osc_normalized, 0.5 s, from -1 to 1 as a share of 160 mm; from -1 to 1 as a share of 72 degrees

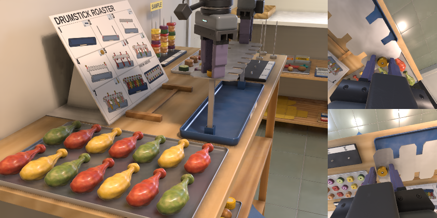R 282 -196 167, 0 0 -100, -1 100 0, 35. L 283 193 168, 0 0 -100, -72 70 0, 35. Base. Camera 83 1008 397, 34 -87 -36, -93 -36 0

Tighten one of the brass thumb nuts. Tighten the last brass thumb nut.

[-0.001, 0.002, 0.001, 0.000, 0.000, 0.788, 0.26, 0.000, -0.001, 0.001, 0.003, 0.003, 0.789, 0.26, 0.000, 0.000, 0.000]
